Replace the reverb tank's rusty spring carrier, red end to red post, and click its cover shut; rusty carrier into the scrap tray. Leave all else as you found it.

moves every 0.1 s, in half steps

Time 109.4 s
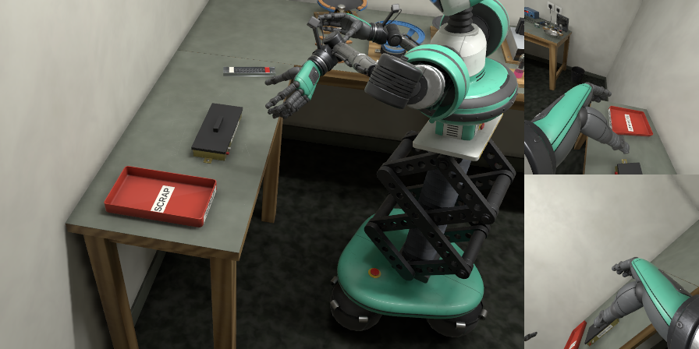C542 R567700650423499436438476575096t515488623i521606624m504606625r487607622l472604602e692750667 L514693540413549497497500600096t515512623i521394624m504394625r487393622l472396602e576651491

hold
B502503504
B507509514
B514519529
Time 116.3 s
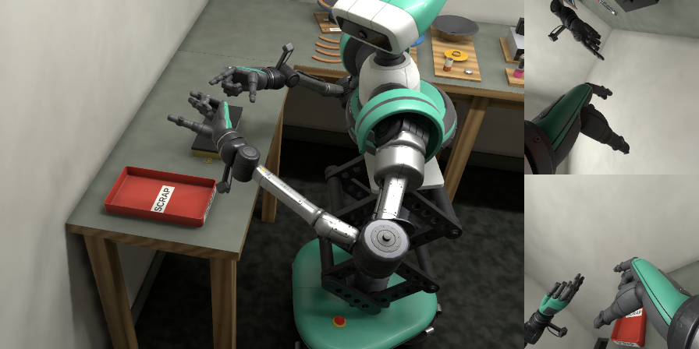C542 R490700555469499405408476530071t515488623i516605624m506543574r490540567l479539560e587750636 L459683506408473528473494404096t515512623i524395624m506394625r490460566l479461560e567703421

L391530504576458442500
L406572526561464429500e429562555
L429600555544472423500e427550561
L459624582529484417500e431538564
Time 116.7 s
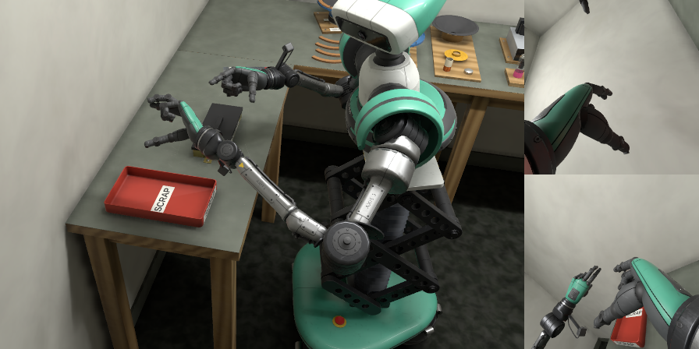C542 R490700555469499405408476530071t515488623i516605624m506543574r490540567l479539560e587750636 L441700512401517501505538408096t515512623i524395624m506394625r490460566l479461560e552715431

L486622589522490413500e436524561
L502594561524488411500
L508550508532476413500e463484521
L508512463540464420500e477470502
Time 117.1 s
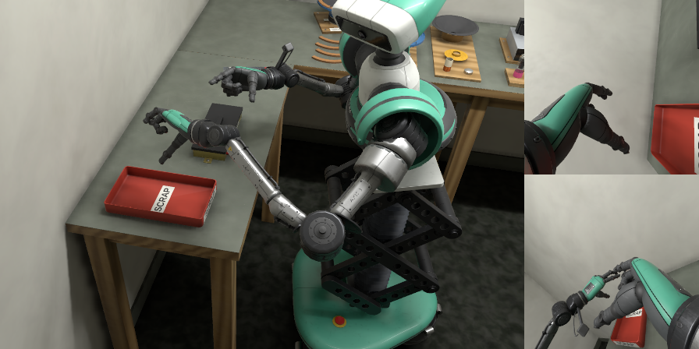C542 R490700555469499405408476530071t515488623i516605624m506543574r490540567l479539560e587750636 L442719520429570500542542419096t515512623i524395624m506394625r490460566l479461560e541717441

L515490446543456427500e485466494
L522482448540456430500e488466492
L529478456536458437500e489468495
L531478463532460444500e491472495
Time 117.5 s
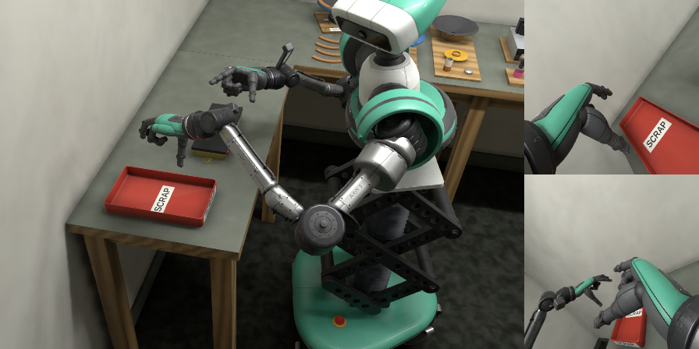C542 R490700555469499405408476530071t515488623i516605624m506543574r490540567l479539560e587750636 L448716511468594508580531449096t515512623i524395624m506394625r490460566l479461560e539711439

L533476470526464451500e493474496
L534476474522470456500e493476496
L533478478519474462500
L528480483515476467500
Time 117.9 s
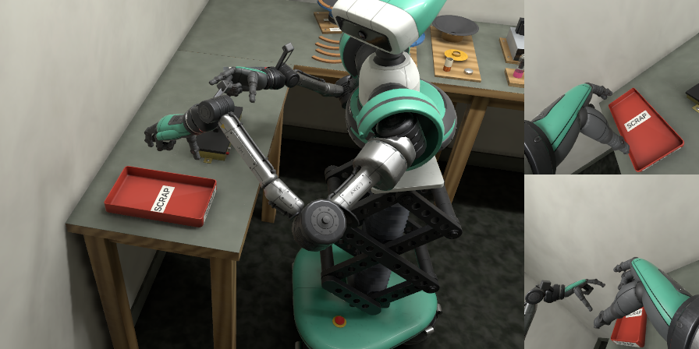C542 R490700555469499405408476530071t515488623i516605624m506543574r490540567l479539560e587750636 L456712506494598519595511472096t515512623i524395624m506394625r490460566l479461560e538706438

L523482485511482474500
L519486491507486481500
L514490493504490486500
L507494496
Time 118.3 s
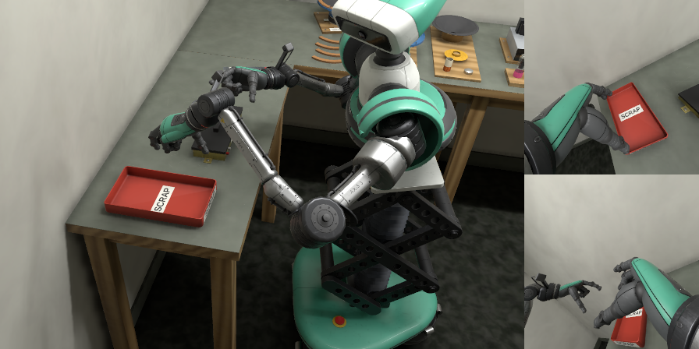C542 R490700555469499405408476530071t515488623i516605624m506543574r490540567l479539560e587750636 L460709504504597524598500482096t515512623i524395624m506394625r490460566l479461560e537704438

L502496499
hold
L500498500500500500500
L500500500
R499500502502500501500t500504501i500497501 L501500502t500496501i500507501m500504500
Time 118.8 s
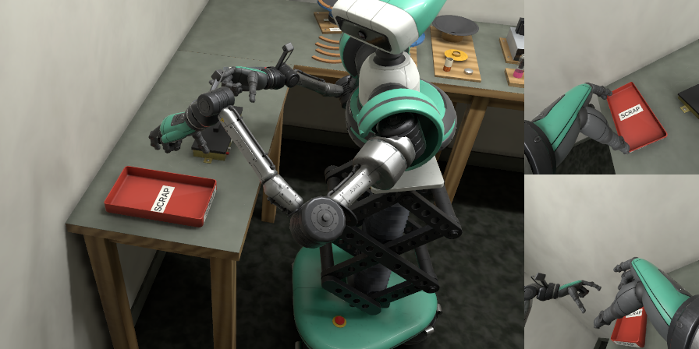C542 R490700555469499405408476530071t515488623i516605624m506543574r490540567l479539560e587750636 L460709504505597524598500482096t515512623i524395624m506394625r490460566l479461560e537704438

R494500507506502500500t500509501i500491501 L502502509t500491501i500512501m500509500
R486500513515504500500t500511501i500489501 L503506519t500489501i500514501m500512500
R473504522527506499500t500513500i500488500 L507510535t500487500i500512500m500512500
R463508531538508498500t500512500i500488500 L511516551t500488500i500511500m500512500
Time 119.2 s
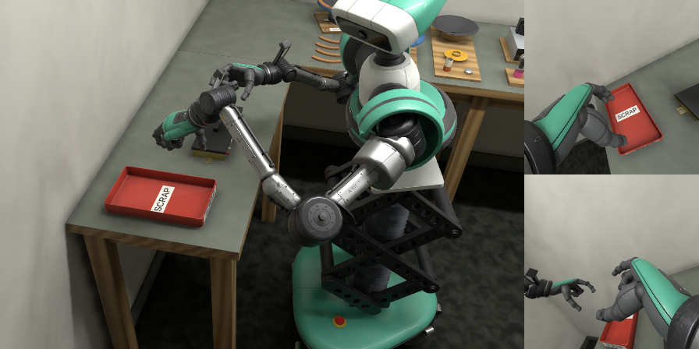C542 R487701558467509406408473530053t515500624i516593625m506543574r490540567l479539560e583748639 L461710508505597524598500482077t515500624i524410626m506406625r490460566l479461560e536705439

R455512544549510497500t500513500i500487500 L512520570t500487500i500511500m500512500
R450514555555512496500t500511500i500489500m500500499r500500499l500501499 L516526585t500486500i500511500m500512500e474510534
R451518567561512498500t500502500i500499500m499500500 L518528594t500488500i500512500m500512500e470510542
R454522577561512498500t500501500i500498500 L521528599t500490500i500512500m500512500e468514547
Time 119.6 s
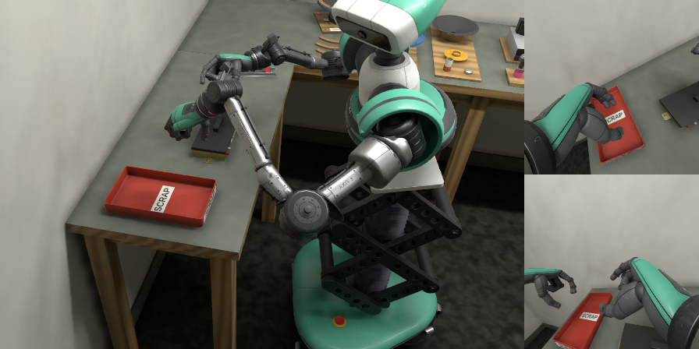C542 R476706571459547422410463524035t515512624i516582625m506543574r490540566l479539559e573735652 L464716527505597524598500482043t515483624i524426626m506423625r490460566l479461560e531707446

R464526588557512497500t501520497i501479497m500500498r500501498l500500499 L520530601t500491500i500506500m500512500e468516556
R472530596552512498500t500502500i500498500m501500500r500500501l500500501 L520530603t500492500i500505500m500505500
R485532602546510498500t499499500i499503500r500500501 L520530601t500497500m500504500
R495534604540510498500t499491501i499511501 L520530601t500497500
